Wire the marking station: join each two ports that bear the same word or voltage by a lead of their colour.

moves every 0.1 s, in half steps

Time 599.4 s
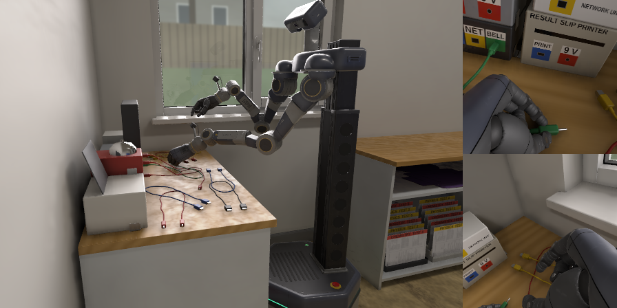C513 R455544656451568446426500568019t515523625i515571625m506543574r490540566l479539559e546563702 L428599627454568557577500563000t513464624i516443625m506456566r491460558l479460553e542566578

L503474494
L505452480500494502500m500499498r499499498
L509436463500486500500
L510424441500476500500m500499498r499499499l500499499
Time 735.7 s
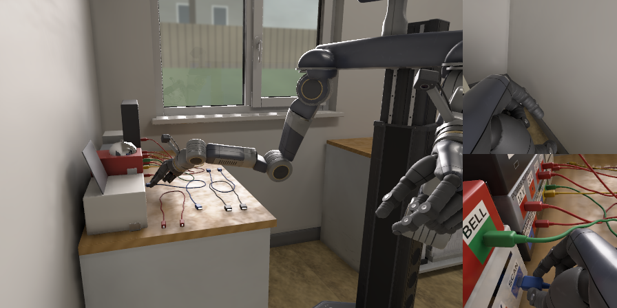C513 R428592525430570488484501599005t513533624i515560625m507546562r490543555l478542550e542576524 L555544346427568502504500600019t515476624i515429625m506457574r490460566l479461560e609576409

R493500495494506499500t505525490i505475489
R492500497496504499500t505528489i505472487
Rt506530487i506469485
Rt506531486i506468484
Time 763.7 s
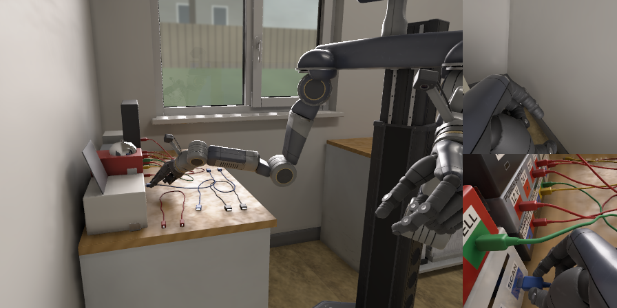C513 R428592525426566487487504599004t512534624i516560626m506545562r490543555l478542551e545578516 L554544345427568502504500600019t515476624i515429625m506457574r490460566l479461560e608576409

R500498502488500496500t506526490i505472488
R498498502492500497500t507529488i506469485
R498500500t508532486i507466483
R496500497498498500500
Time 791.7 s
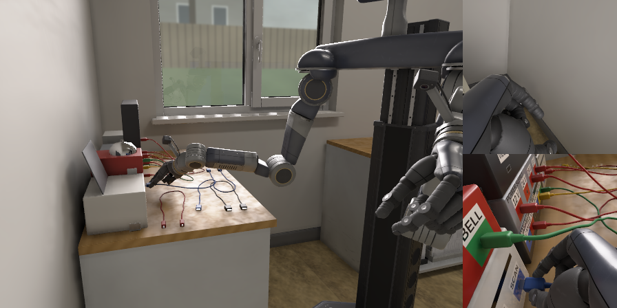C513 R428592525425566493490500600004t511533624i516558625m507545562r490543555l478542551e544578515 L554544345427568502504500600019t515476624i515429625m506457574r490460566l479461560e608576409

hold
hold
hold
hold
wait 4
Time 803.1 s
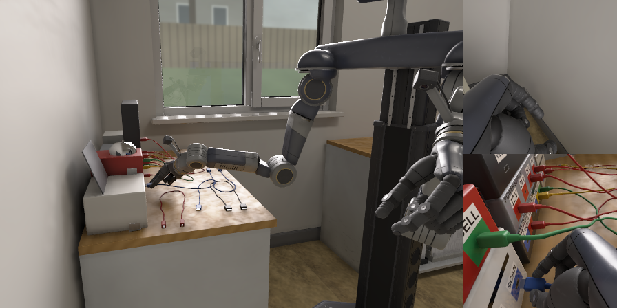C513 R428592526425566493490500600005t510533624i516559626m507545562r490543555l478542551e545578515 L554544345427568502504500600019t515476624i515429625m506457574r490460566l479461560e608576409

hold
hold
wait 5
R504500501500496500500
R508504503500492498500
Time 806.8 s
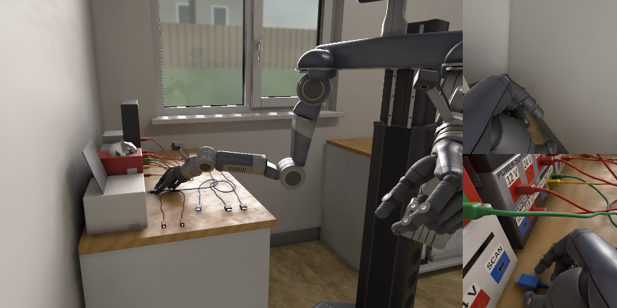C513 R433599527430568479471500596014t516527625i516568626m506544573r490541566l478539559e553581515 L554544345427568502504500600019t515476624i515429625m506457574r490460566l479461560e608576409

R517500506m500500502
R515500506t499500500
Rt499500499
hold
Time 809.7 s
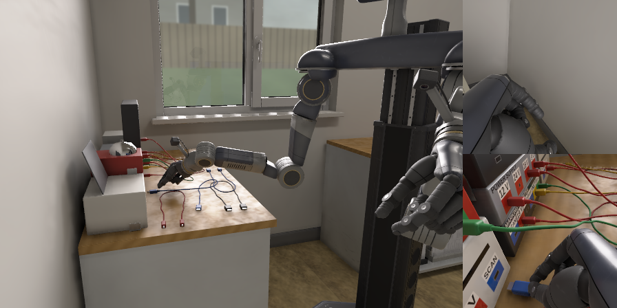C513 R435594527431571489482498598000t515540624i517551625m507544566r490541559l478541553e551580516 L554544346427568502504500600019t515476624i515429625m506457574r490460566l479461560e608576409

R500488500502504498500t501510497i502489496m500501498l500501498
Rt501512496i501488496m500501498r500501498
Rt501513496i501487495
Rt501510497i501489496m500501498r500501498l500500499
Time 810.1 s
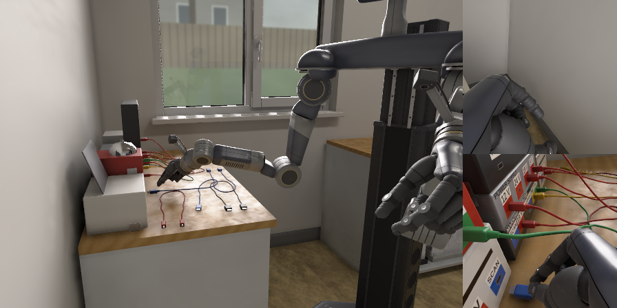C513 R435593527431572491484497599000t514540624i517549625m507545564r490542557l478542552e549580516 L554544345427568502504500600019t515476624i515429625m506457574r490460566l479461560e608576409

Rt501503499i500501500m500500501r500501500l501500500
R502498500t501503499m500499504r500499504l501498503
Rm500498507r500498506l501498505
Rm500499507r500498506l500498505
Rr500499504l500499504
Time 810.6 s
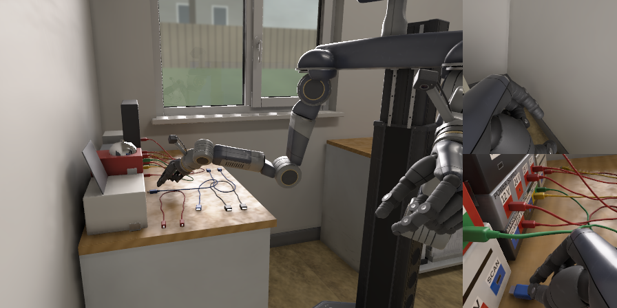C513 R435593527431572491484497599000t514539625i517550625m507543569r490541562l479540556e549580516 L554544345427568502504500600019t515476624i515429625m506457574r490460566l479461560e608576409

Rm499500503r500500503
Rr500500502
Rt500503499i500501500
Rm500500501l500500501
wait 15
Ri501502500
hold
hold
hold
Rl501500499
Rm500500499
hold
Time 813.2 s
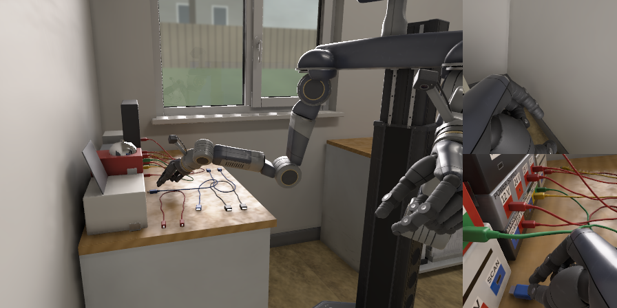C513 R435593527431572491484497599000t514538625i518550625m506543572r490541565l479539558e549580516 L554544345427568502504500600019t515476624i515429625m506457574r490460566l479461560e608576409

hold
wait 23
R500500500500498502500
R500502498497494504500t500499499i499506501m500500501l500500501
R500504498497492504500t500490500i498515502r500500501
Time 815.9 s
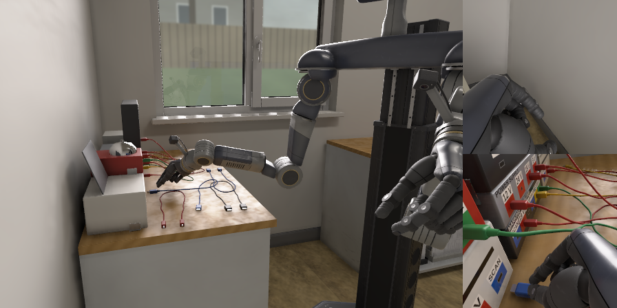C513 R435593527430571488481498598000t514538624i518551625m506543573r490541565l479539558e550580516 L554544345427568502504500600019t515476624i515429625m506457574r490460566l479461560e608576409

R500502500497492504500t500484499i498523501m500500502
R498502500497492504500t500485500i497522501l500500501
R498504498495492503500i499511498
R500504498497492504500t501497500
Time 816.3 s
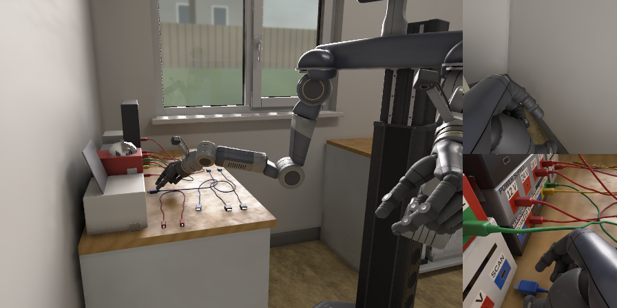C513 R434594526430569482475499597020t514522624i516572626m506543574r490541566l479539559e552580516 L554544345427568502504500600019t515476624i515429625m506457574r490460566l479461560e608576409

R500502498497494504500i500500499
hold
R502500500500498500500
Rt500501500i499500500
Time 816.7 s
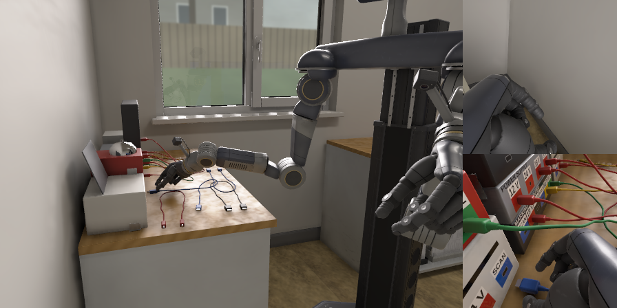C513 R434595526429568480473500596021t515522624i516572626m506543574r490541566l479539559e553581516 L554544345427568502504500600019t515476624i515429625m506457574r490460566l479461560e608576409

hold
Rt500503500i499496500
R498504502t500503500i500495500
R495512503498502500500t500503501i500495500
R495516505t500503501i500494500
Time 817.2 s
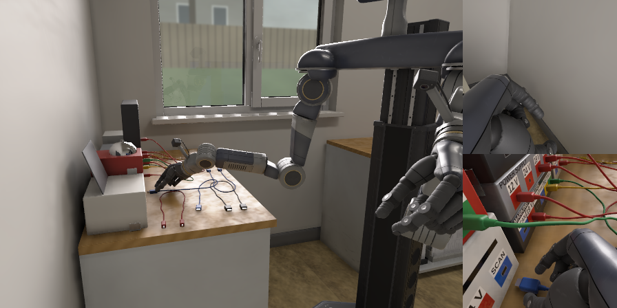C513 R433596526429568480473500596015t515525624i515567626m506543574r490541566l479539559e553580516 L554544345427568502504500600019t515476624i515429625m506457574r490460566l479461560e608576409

R497518504t500503500i500495500
R498514502t500505500i501494500
R500510502t500506500i501494500
Ri501494500
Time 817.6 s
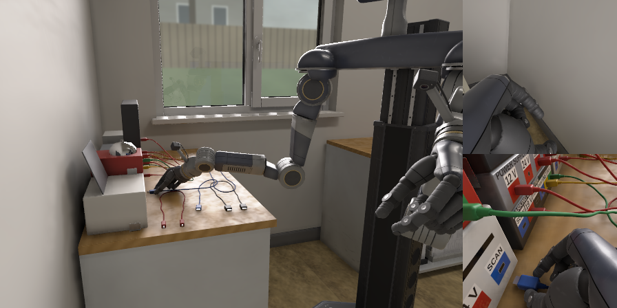C513 R432599527429568480473500596007t516530625i516561626m506543574r490541566l479539559e553580516 L554544345427568502504500600019t515476624i515429625m506457574r490460566l479461560e608576409

hold
Rt499510497i501490496m500500499r500500499l500500499
Rt501519493i503481492m500500497r500500497l501500497
Rt502528488i505474487
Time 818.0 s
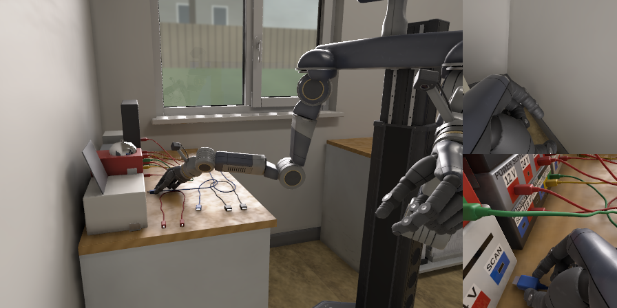C513 R432599527429568480473500596005t516531625i516558625m506543572r490541564l479539558e553580516 L554544345427568502504500600019t515476624i515429625m506457574r490460566l479461560e608576409

Rm500500497r500500497
Rt500519493i503482492m500500497r500500497l501500497
R502494500t500512496i502488496m500500497
R502490500t500515495i503486495m500500497r500500497
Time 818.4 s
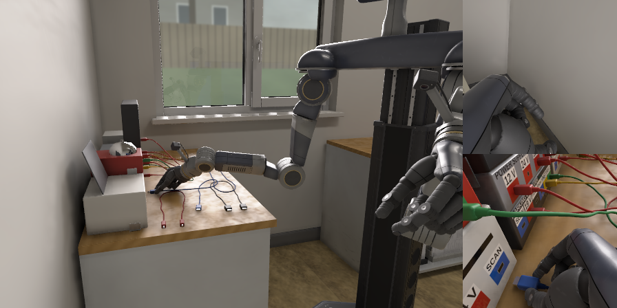C513 R432599527430568480474500596005t516531624i516559625m506544569r491540561l480539555e553580516 L554544345427568502504500600019t515476624i515429625m506457574r490460566l479461560e608576409

R500480500t500513496i502488496m500500497r500500497l500500498
R498476500t501512497m500500497l500500498
R496474499502500502500m500500497r499501497l500501498
R496476499501500504500m500500497
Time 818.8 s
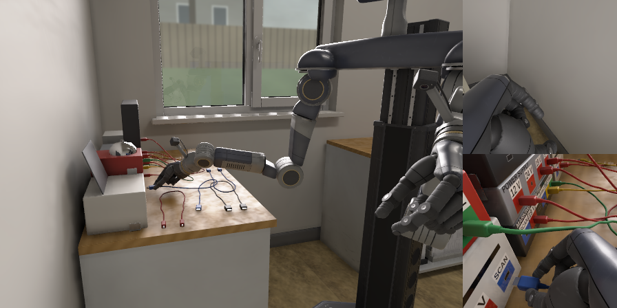C513 R431594527429568481474499596006t515531624i516559625m506544565r490541557l479540552e551580516 L554544345427568502504500600019t515476624i515429625m506457574r490460566l479461560e608576409

R498482500502500502500
R498488500i502487496m500501498r500501499l500501499
hold
hold
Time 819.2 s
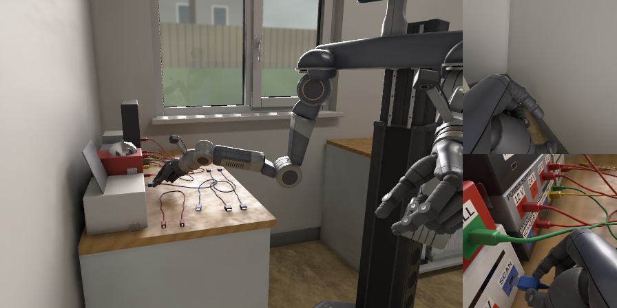C513 R431593527428567481474499596006t515531624i516559626m506545563r490542556l479541551e550580517 L554544345427568502504500600019t515476624i515429625m506457574r490460566l479461560e608576409

Rt501513496r500502499l500501500
hold
R502498500500502502500t501515496i502485495
R500498498500506502500i503484494
R498498498498508500500t502516495
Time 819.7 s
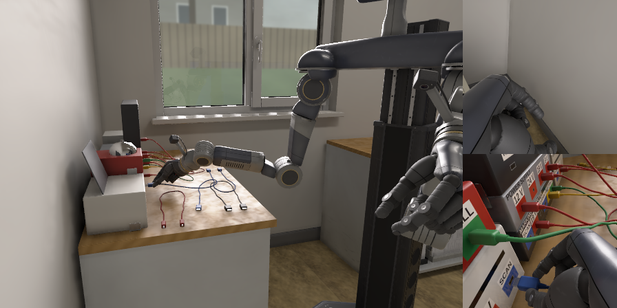C513 R431593527428567483476499597006t515531624i516559626m506545563r490543556l478542551e550580516 L554544346427568502504500600019t515476624i515429625m506457574r490460566l479461560e608576409

R496498497498506500500
R494498499
R494498497498502500500
R494498497494504499500
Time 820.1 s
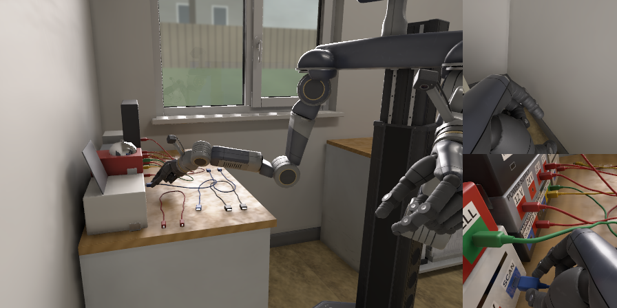C513 R429592526427567484479500598006t514531624i516559626m506545563r490543556l478542551e548579516 L554544346427568502504500600019t515476624i515429625m506457574r490460566l479461560e608576409

R491498495490506499500t503519494i503481492
R489498492486510496500t503522492i503477490
R489498490484514496500t504525491i504475489
R487498488488514496500t505528489i502472486
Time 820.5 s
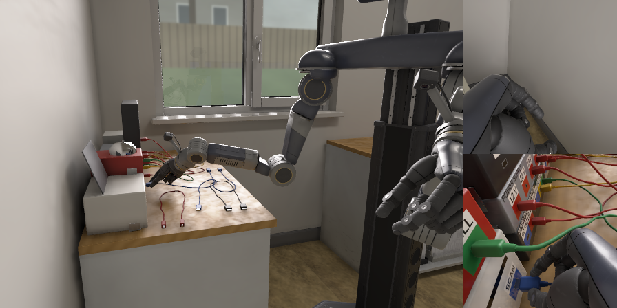C513 R428592526428567484487510599004t511533623i520558626m506545563r490543556l478542551e544578516 L555544346427568503504500600019t515476624i515429625m506457574r490460566l479461560e608576409

R487494488498508488500t507529488i502469484
R487492488503502478500t509531487i505468483
R489494492502492484500
R491498495501486496500
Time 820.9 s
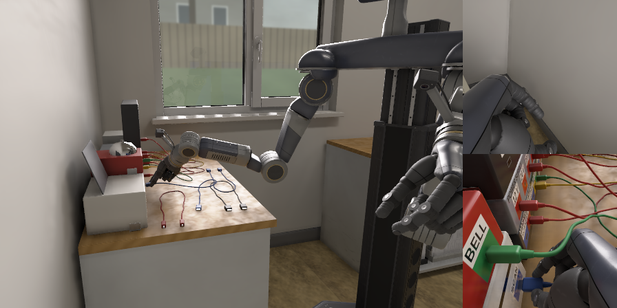C513 R428591526435575486491511599003t508534623i516559626m506545563r490543556l478542551e537575517 L554544346427568503504500600019t515476624i515429625m506457574r490460566l479461560e608576409

R493504495496486512500
R495508495491488525500
R497512494488496531500
R495512489490504531500
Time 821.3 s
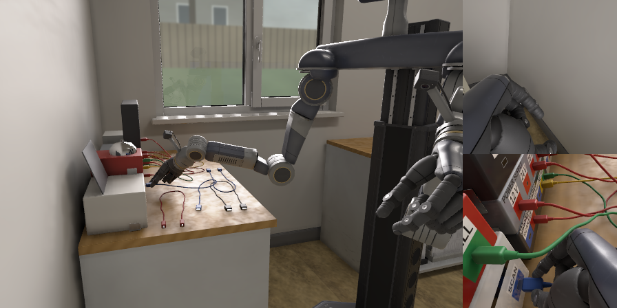C513 R428592526427565479484514598003t508534623i516559626m506545563r490543556l478542551e545578516 L555544346427568502504500600019t515476624i515429625m506457574r490460566l479461560e608576409

R496506487493508519500
R494500485497510506500e492496503
R490494485503510490500
R488490486505506476500
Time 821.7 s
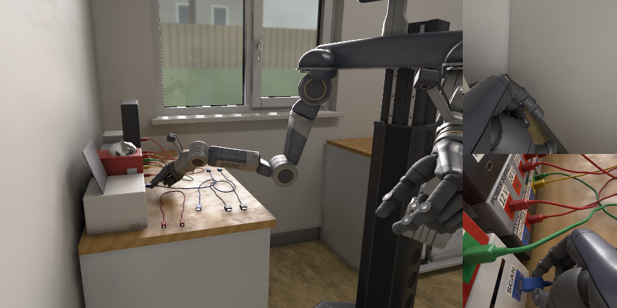C513 R428593526422561485493515599002t507535623i516559626m506545563r490543556l478542551e545578516 L555544346427568502504500600019t515476624i515429625m506457574r490460566l479461560e609576409

R486488486508500471500
R485490488508492473500
R487494490504486482500
R489498492499484496500
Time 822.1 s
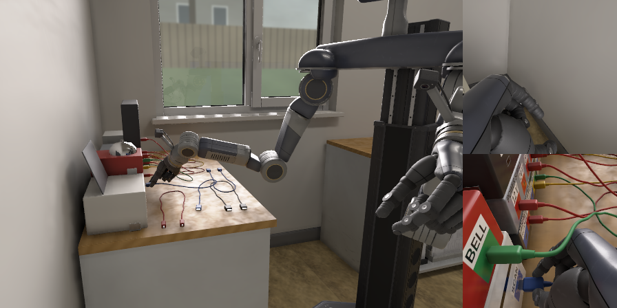C513 R427592526436575487493511599002t507535623i516559626m506545563r490543556l478542551e536575517 L555544346427568502504500600019t515476624i515429625m506457574r490460566l479461560e609576409

R491504495494484513500
R493508493491488525500
R495510491490496531500
R495510489490502531500
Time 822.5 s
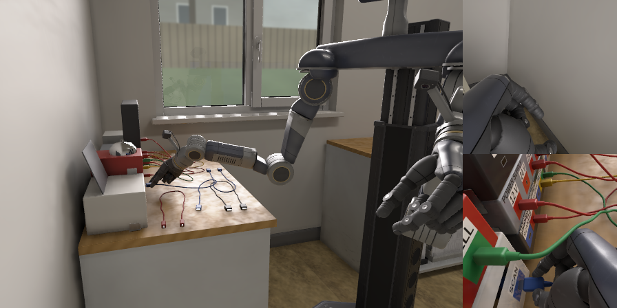C513 R427592526427565479486515598002t506535623i516559626m506545563r490543556l478542551e544578517 L555544346427568502504500600019t515476624i515429625m506457574r490460566l479461560e609576409

R494506485493508519500
R492500483497510506500
R490494485503504490500
R488490486507496481500
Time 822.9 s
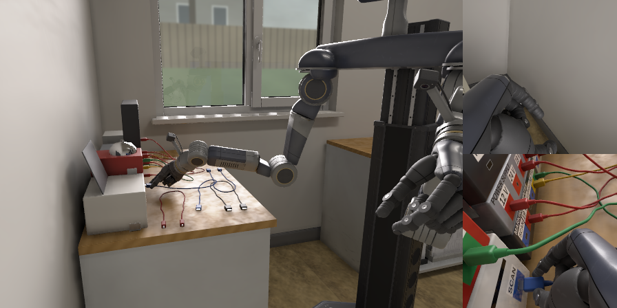C513 R428593526423561484492516598002t506536622i517560626m506545563r490543556l478542551e544578515 L555544346427568502504500600019t515476624i515429625m506457574r490460566l479461560e609576409

R487492488504492484500
hold
hold
R490498486498498502500
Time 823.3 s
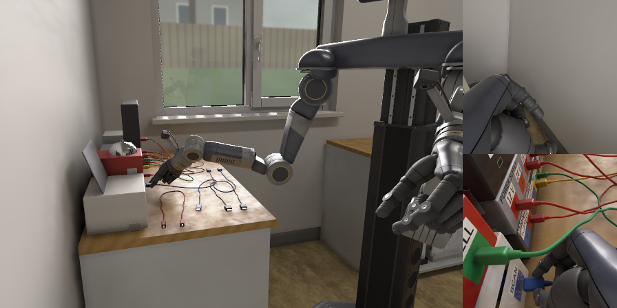C513 R427592526428567483491514599002t506536622i516560626m506545563r490543556l478542551e541577516 L555544346427568502504500600019t515476624i515429625m506457574r490460566l479461560e609576409

R490496485
R492496485496496501500
R492496483
hold
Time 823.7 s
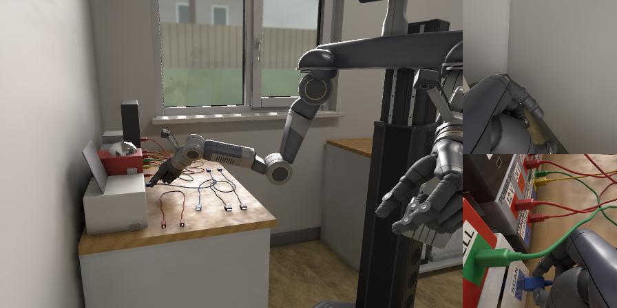C513 R428592526428567482491517598002t506536622i516560626m506545563r490543556l478542551e541577516 L555544346427568502504500600019t515476624i515429625m506457574r490460566l479461560e609576409

hold
R493502489499488510500
R497504492499482520500
R499504494501480524500
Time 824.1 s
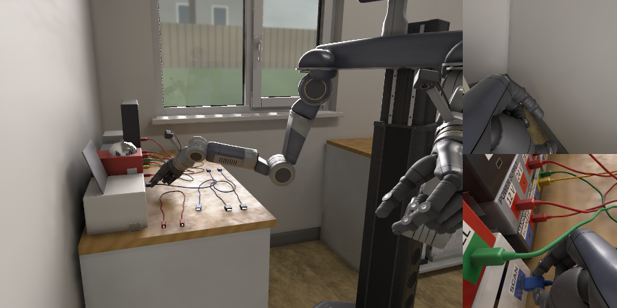C513 R428592526425562478485516598002t507536622i516560626m506545563r490543556l478542551e545578516 L555544346427568502504500600019t515476624i515429625m506457574r490460566l479461560e609576409

R499504496503478525500
R501504496501478524500
R501502496501482522500
hold
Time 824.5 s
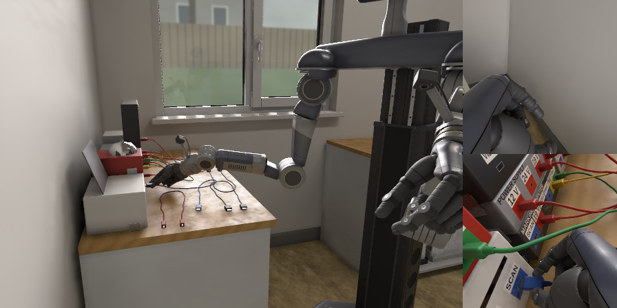C513 R428593526419550469470511595002t508535623i516560626m506545563r490543556l478542551e554581515 L554544346427568502504500600019t515476624i515429625m506457574r490460566l479461560e609576409

R499498492499494506500
hold
hold
R497494490496504497500
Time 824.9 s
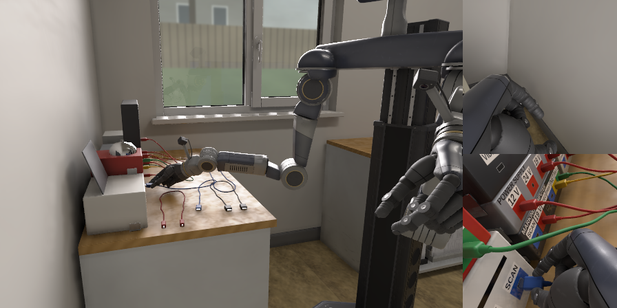C513 R428593526419548468469511594002t509535623i516560626m506545563r490543556l478542551e555581515 L554544346427568502504500600019t515476624i515429625m506457574r490460566l479461560e609576409

R498492488491510491500
R496492487489512490500
R496492487489514490500
R496492487489512490500
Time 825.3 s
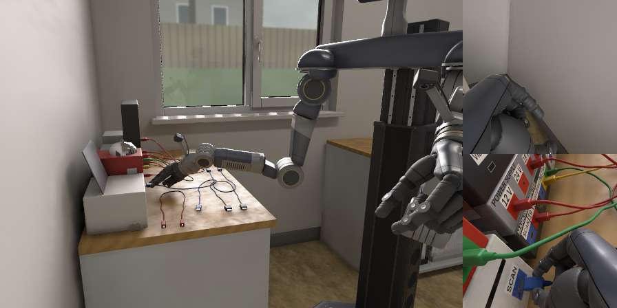C513 R428593526419552473480519596002t508535623i516560626m506545563r490543556l478542551e551580515 L554544346427568502504500600019t515476624i515429625m506457574r490460566l479461560e609576409

R494494487489510492500
R493494489493506495500
hold
hold
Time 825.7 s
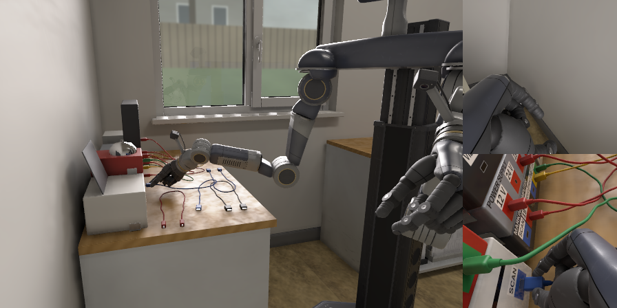C513 R428592526420555475487525596002t507536623i516560626m506545563r490543556l478542551e548579515 L554544346427568502504500600019t515476624i515429625m506457574r490460566l479461560e609576409

hold
R497496492500502498500
R497496494499506496500e483494508
R497496495497508494500
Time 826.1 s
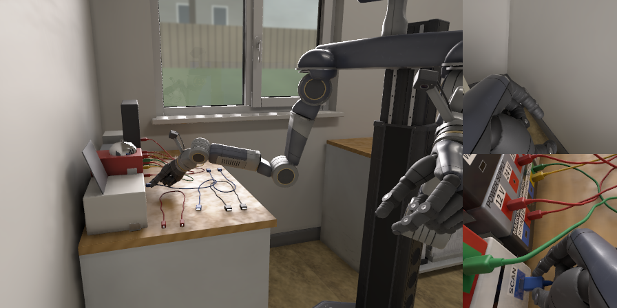C513 R428592526421557477491525596002t507536623i516560626m506545563r490543556l478542551e546579516 L554544346427568502504500600019t515476624i515429625m506457574r490460566l479461560e609576409

R498496498499506494500
hold
R496498497498500500500
R494498497
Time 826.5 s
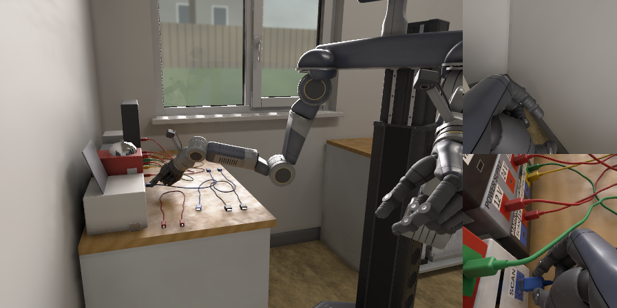C513 R428592526422559479495526596002t507536623i517560626m506545563r490543556l478542551e544578516 L554544345427568502504500600019t515476624i515429625m506457574r490460566l479461560e609576409

R495496495
hold
hold
R497498495500500498500t511527489i505467484
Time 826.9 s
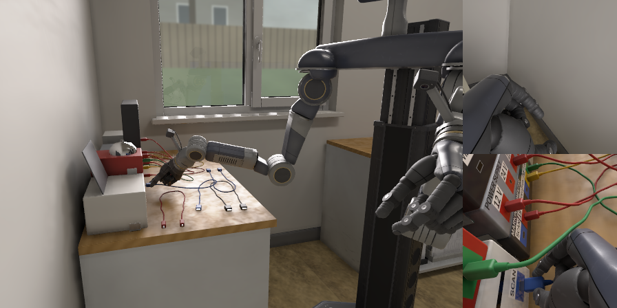C513 R428592526422559479495527596002t506536622i517560626m506545563r490543556l478542551e544578516 L554544346427568502504500600019t515476624i515429625m506457574r490460566l479461560e609576409

R498496498499502494500t511525490i505469485
R500496498499504494500t511524491i504470487
R502496498499502496500t511524491i504471487
R502498498498500498500t511523491
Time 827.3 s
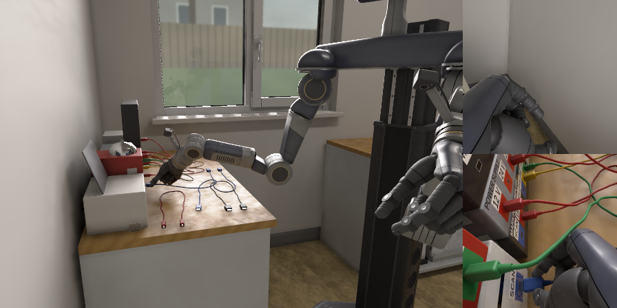C513 R428592526424563481498527596002t507535623i517559626m506545563r490543556l478542551e542577516 L554544345427568502504500600019t515476624i515429625m506457574r490460566l479461560e609576409

R500498498498500498500
hold
Rt511524492i504472488
Rt510524492
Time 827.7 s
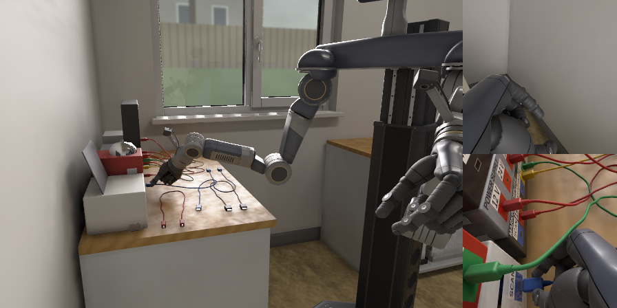C513 R428592526425564481499528596002t507535623i517559626m506545563r490543556l478542551e541577516 L554544346427568502504500600019t515476624i515429625m506457574r490460566l479461560e609576409

R500498500
R502498500
hold
R500498502
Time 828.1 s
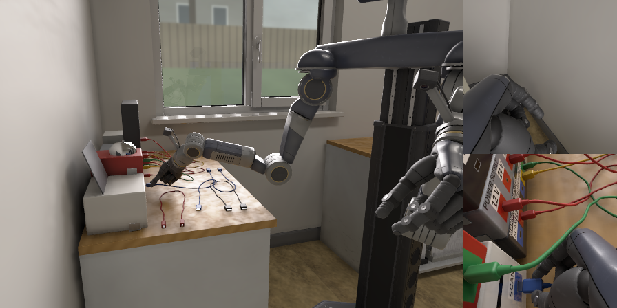C513 R428592526425563481499528596004t507533624i516558626m506545563r490543556l478542551e541577516 L554544345427568502504500600019t515476624i515429625m506457574r490460566l479461560e609576409

hold
hold
hold
hold
R502498502
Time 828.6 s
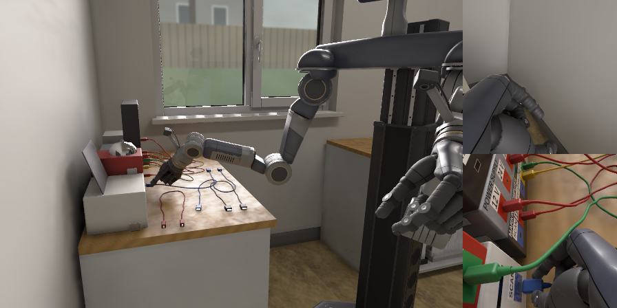C513 R428592526425563480499528596004t507533624i516558626m506545563r490543556l478542551e541577516 L554544345427568502504500600019t515476624i515429625m506457574r490460566l479461560e609576409

hold
Rt510523492i504476490
Rt509516496i503483494m500500499
Rt510518495i503481493
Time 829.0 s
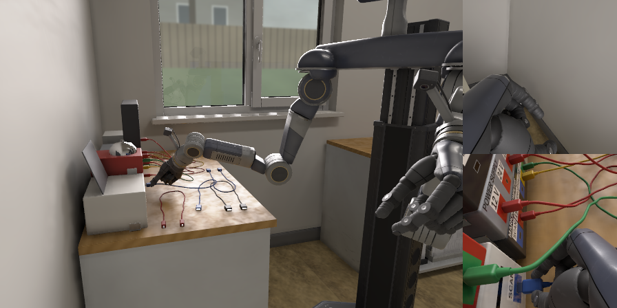C513 R428592526425563480499528596004t507533624i518557626m506545563r490543556l478542551e541577516 L554544345427568502504500600019t515476624i515429625m506457574r490460566l479461560e609576409

Rt510521494i502479491
Rt510523493i503476490
R500500502t510527490i504473487
hold
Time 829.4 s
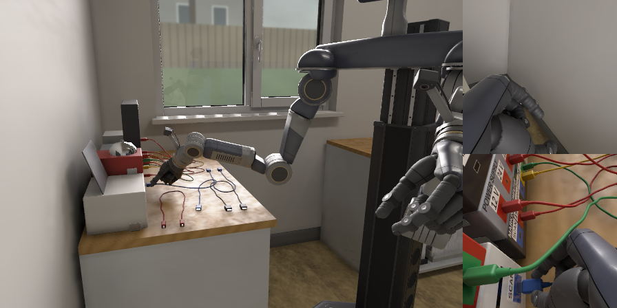C513 R428592527425563480499528596004t507533624i517557626m506545562r490543556l478542551e541577516 L554544345427568502504500600019t515476624i515429625m506457574r490460566l479461560e609576409

R498498500
R496498499t510524493i504476490
Rt511525491i504474488
R496498497t511527491
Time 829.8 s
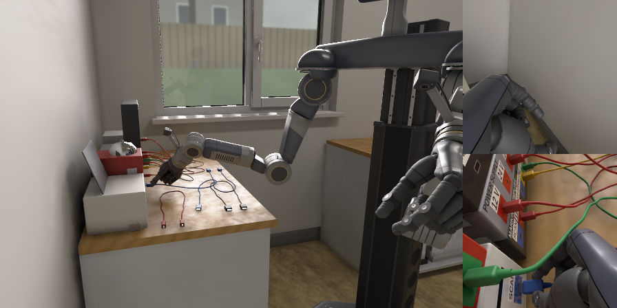C513 R428592527425564481499528596003t506533624i516557626m506545562r490543556l478542551e541577516 L554544345427568502504500600019t515476624i515429625m506457574r490460566l479461560e609576409

R494498497i505473488
hold
hold
hold
